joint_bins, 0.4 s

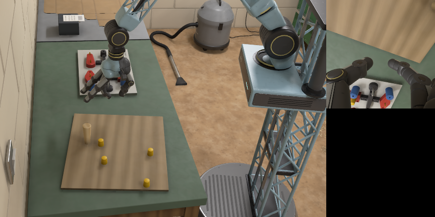R joints -2 39 10 107 -12 35 -4, 693 102 990, 0 -1 -100, 92 39 0, 31, tips 0 -29 175, 30 125 157, 0 26 178, -30 125 157. Torso joints 619. Base. Camera 540 1535 2031, -3 -79 -61, -100 -3 9

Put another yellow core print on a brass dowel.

97 140 131 110 126 135 158 53 128 128 128 128 128 128 128 128 128 128 128 128 128 128 128 128
